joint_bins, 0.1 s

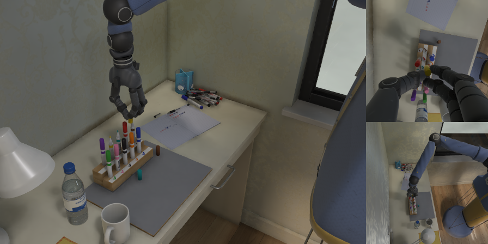R joints 98 30 -120 90 -66 8 -32, 818 -200 228, -4 -2 -100, -100 -4 4, 0, tips 0 -13 176, 15 15 179, -15 2 174. Torso joints 862. Base. Camera 151 670 922, 39 -74 -56, -87 -48 3

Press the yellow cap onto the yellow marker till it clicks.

126 119 128 119 127 132 125 0 128 128 128 128 128 128 128 128 128 129 128 128 128
